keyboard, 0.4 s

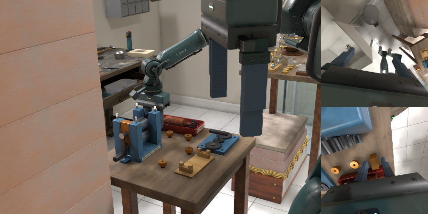R -45 524 1242, 0 100 0, -84 0 54, 38. L 74 147 399, 0 100 0, -12 0 99, 110. Base. Camera 561, -2 35 94, 100 4 0

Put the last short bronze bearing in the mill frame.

R> x38
